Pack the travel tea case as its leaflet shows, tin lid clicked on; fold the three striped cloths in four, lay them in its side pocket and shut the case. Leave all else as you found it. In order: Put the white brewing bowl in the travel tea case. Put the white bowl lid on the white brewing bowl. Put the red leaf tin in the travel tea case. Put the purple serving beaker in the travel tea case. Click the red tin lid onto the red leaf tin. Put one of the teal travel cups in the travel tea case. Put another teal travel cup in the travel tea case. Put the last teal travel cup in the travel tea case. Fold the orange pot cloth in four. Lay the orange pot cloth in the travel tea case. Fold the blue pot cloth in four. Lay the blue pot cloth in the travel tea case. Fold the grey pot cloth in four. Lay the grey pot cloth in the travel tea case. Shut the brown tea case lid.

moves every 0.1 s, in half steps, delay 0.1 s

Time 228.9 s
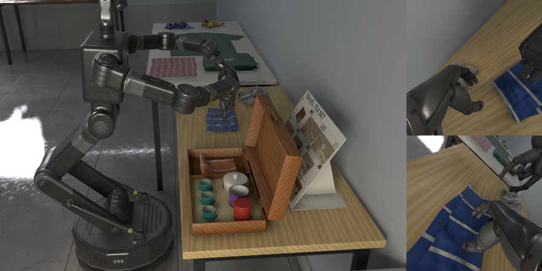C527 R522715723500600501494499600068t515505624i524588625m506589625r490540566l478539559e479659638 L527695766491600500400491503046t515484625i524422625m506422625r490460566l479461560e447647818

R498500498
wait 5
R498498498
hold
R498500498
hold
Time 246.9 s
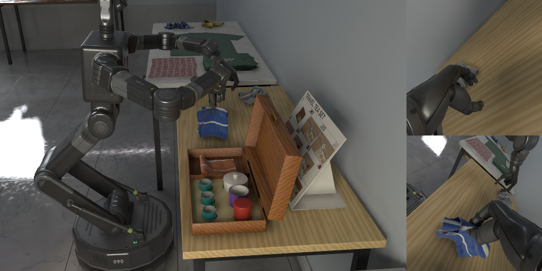C527 R508688679500600500494500600000t516535624i524548625m506547625r490543556l478542551e465647595 L527695765491600500400491503046t515484625i524422625m506422625r490460566l479461560e447647818

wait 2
R499498490
R499498478e493492488
R500498462
R501498452
R499498446500498500500
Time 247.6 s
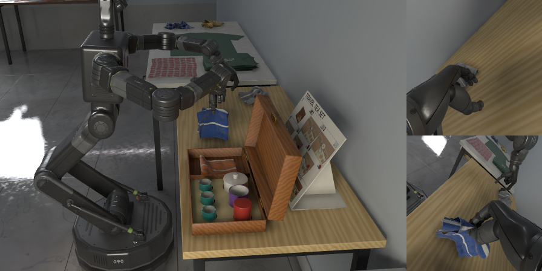C527 R508688674500600500494500600000t516535624i524548625m506547625r490543556l478542551e462646591 L527695766491600500400491503046t515484625i524422625m506422625r490460566l479461560e447647818

R499500446
R501500448
R501500446
R501500446
R501500448
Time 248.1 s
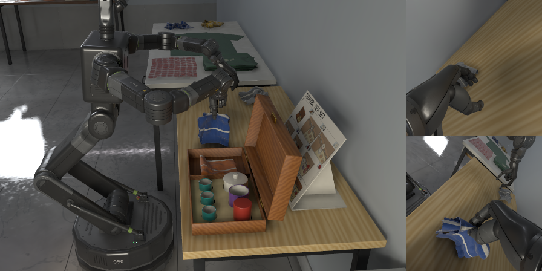C527 R509688660500600500493500600000t516535624i524548625m506547625r490543556l478542551e456646585 L527695765491600500400491503046t515484625i524422625m506422625r490460566l479461560e447647818

R501504448
R501504448
R501506448e479492483
R501508450
R501510450
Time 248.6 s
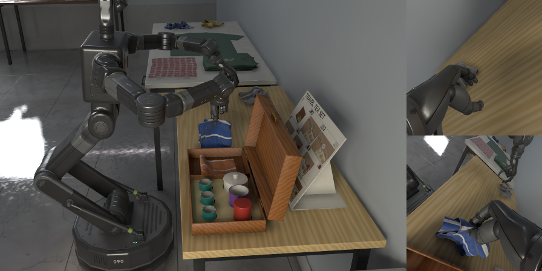C527 R509690647500600500493500600000t516535624i524548625m506547625r490543556l478542551e450645580 L527695765491600500400491503046t515484625i524422625m506422625r490460566l479461560e447647818

R501512450
R501510450
R501510450
R501510450
R501510450
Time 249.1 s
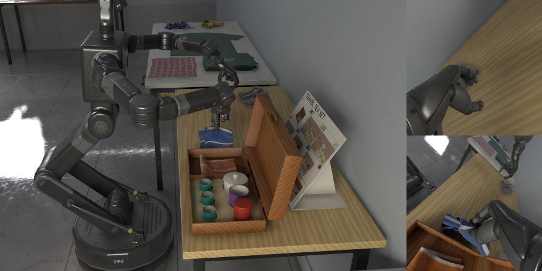C527 R510693635500600500493500600000t516535624i524548625m506547625r490543556l478542551e446646577 L527695765491600500400491503046t515484625i524422625m506422625r490460566l479461560e447647818

R503512448
R503512450502500498500
R501514450504500500500
R501512450506500500500
R501512448506500500500
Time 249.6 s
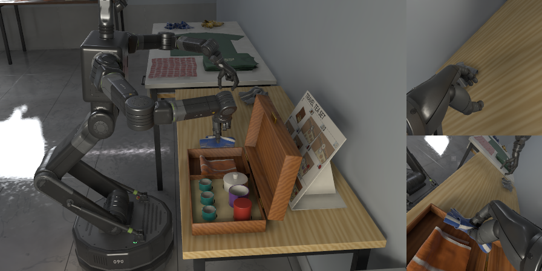C527 R511697622500600502493498600000t516535624i524548625m506547625r490543556l478542551e443647575 L527695765491600500400491503046t515484625i524422625m506422625r490460566l479461560e447647818

R501514448506500500500
R501514450504500500500e496498498
R501514452504500500500
R501514452504500500500
R501516452506500500500
